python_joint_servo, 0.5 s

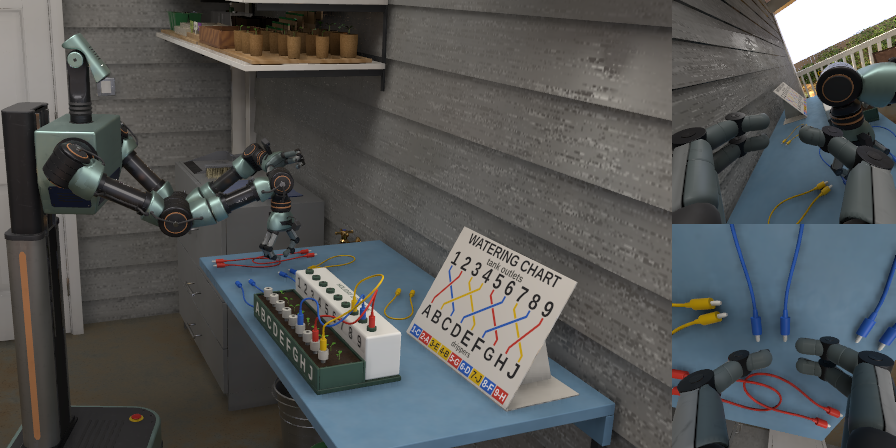R joints 54 -14 58 -9 -113 144, 642 -112 53, 0 0 -100, -72 -69 0, 22, tips 0 -20 129, 12 19 131, -12 19 130. L joints 36 0 93 71 -64 16, 672 37 294, 52 -85 5, -75 -48 -45, 28, tips 0 23 130, 12 -22 131, -12 -22 130. Torso joints 659. Base. Camera 716 -2427 842, 4 96 -28, 100 -3 2
right.servo_j([0.950, -0.249, 1.020, -0.159, -1.975, 2.517])
right.gripper.move(0.022)
right.move_thumb(0.000, -0.020, 0.129)
right.move_index(0.012, 0.019, 0.131)
right.move_middle(-0.012, 0.019, 0.130)
left.servo_j([0.632, -0.004, 1.628, 1.240, -1.122, 0.277])
left.gripper.move(0.028)
left.move_thumb(0.000, 0.023, 0.130)
left.move_index(0.012, -0.022, 0.131)
left.move_middle(-0.012, -0.022, 0.130)
torso.move(0.659)
base.move(0.000, 0.000, 0.000)

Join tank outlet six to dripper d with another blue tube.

right.servo_j([0.959, -0.219, 0.962, -0.127, -1.926, 2.497])
right.gripper.move(0.023)
right.move_thumb(0.000, -0.020, 0.130)
right.move_middle(-0.012, 0.019, 0.131)
left.servo_j([0.633, -0.005, 1.626, 1.239, -1.122, 0.277])
left.move_thumb(0.000, 0.024, 0.130)
